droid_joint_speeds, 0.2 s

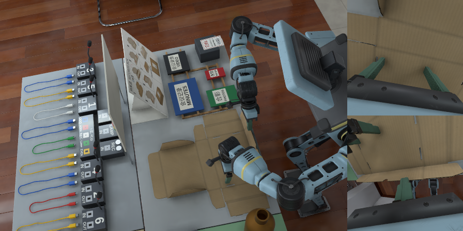R joints 135 36 -103 124 96 -59 87, 410 -52 871, 1 35 -94, -3 -93 -35, 0. L joints 121 23 -99 89 84 -79 66, 566 93 796, 9 0 -100, -1 -100 0, 104. Torso joints 329. Base. Camera 773 825 2407, -2 -56 -83, -98 18 -10

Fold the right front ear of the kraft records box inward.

[0.13, 0.71, -0.15, 0.66, -0.10, -0.07, -0.04, 1.00, 0.00, 0.00, 0.00, 0.00, 0.00, 0.00, 0.00, 0.05, -0.002, 0.000, 0.000, 0.00]
